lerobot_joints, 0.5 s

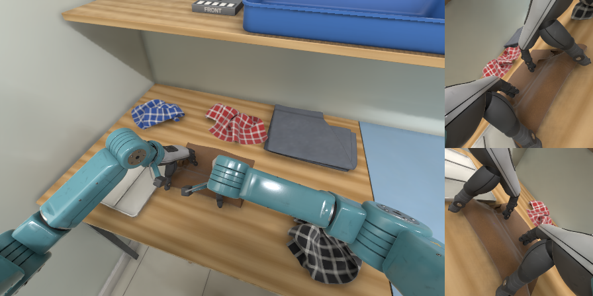R joints 58 5 -78 95 16 -88 71, 462 65 804, -3 1 -100, 99 16 -3, 96, tips 15 -12 123, 21 106 124, 4 106 125. L joints 26 33 -26 113 35 -76 8, 484 189 806, -4 0 -100, -88 47 3, 96, tips 15 12 123, 21 -105 125, 4 -106 125. Torso joints 271. Base. Head 9 49. Camera 160 12 1323, 65 10 -75, 15 -99 0
{"right_j1.pos": 57.9, "right_j2.pos": 5.2, "right_j3.pos": -77.6, "right_j4.pos": 95.5, "right_j5.pos": 16.2, "right_j6.pos": -87.6, "right_j7.pos": 71.3, "right_grip.pos": 100, "right_thumb_x.pos": 14.9, "right_thumb_y.pos": -12.2, "right_thumb_z.pos": 123.0, "right_index_x.pos": 21.5, "right_index_y.pos": 105.6, "right_index_z.pos": 124.3, "right_middle_x.pos": 4.2, "right_middle_y.pos": 106.5, "right_middle_z.pos": 125.4, "left_j1.pos": 26.0, "left_j2.pos": 32.7, "left_j3.pos": -25.8, "left_j4.pos": 112.9, "left_j5.pos": 35.3, "left_j6.pos": -75.5, "left_j7.pos": 7.9, "left_grip.pos": 100, "left_thumb_x.pos": 14.9, "left_thumb_y.pos": 12.2, "left_thumb_z.pos": 122.9, "left_index_x.pos": 21.4, "left_index_y.pos": -104.8, "left_index_z.pos": 124.5, "left_middle_x.pos": 3.6, "left_middle_y.pos": -106.0, "left_middle_z.pos": 125.5, "t1.pos": 270.8, "forward.pos": 0.0, "left.pos": 0.0, "turn_left.pos": 0.0, "pan.pos": 8.7, "tilt.pos": 48.8}

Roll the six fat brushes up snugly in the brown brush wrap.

{"right_j1.pos": 57.5, "right_j2.pos": 5.2, "right_j3.pos": -77.9, "right_j4.pos": 94.9, "right_j5.pos": 15.7, "right_j6.pos": -87.0, "right_j7.pos": 71.4, "right_grip.pos": 100, "right_thumb_x.pos": 15.0, "right_thumb_y.pos": -12.7, "right_thumb_z.pos": 122.6, "right_index_x.pos": 21.4, "right_index_y.pos": 105.5, "right_index_z.pos": 124.6, "right_middle_x.pos": 4.3, "right_middle_y.pos": 105.8, "right_middle_z.pos": 125.3, "left_j1.pos": 25.6, "left_j2.pos": 32.6, "left_j3.pos": -26.0, "left_j4.pos": 112.1, "left_j5.pos": 35.0, "left_j6.pos": -74.5, "left_j7.pos": 7.5, "left_grip.pos": 100, "left_thumb_x.pos": 14.9, "left_thumb_y.pos": 11.7, "left_thumb_z.pos": 122.8, "left_index_x.pos": 21.4, "left_index_y.pos": -106.2, "left_index_z.pos": 124.4, "left_middle_x.pos": 3.6, "left_middle_y.pos": -105.8, "left_middle_z.pos": 125.4, "t1.pos": 270.8, "forward.pos": -0.1, "left.pos": 0.0, "turn_left.pos": 0.0, "pan.pos": 8.7, "tilt.pos": 48.8}
